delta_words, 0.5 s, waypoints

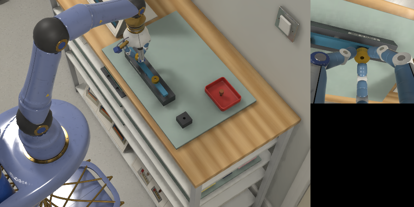R -97 1460 1097, 0 100 -1, -29 1 96, 22, tips 0 -19 146, 16 9 146, -16 9 146. Base. Camera 2412, -2 85 52, 100 3 0

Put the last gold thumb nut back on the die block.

R down 9 close 15t500506497i493494496m507496497 B500500500
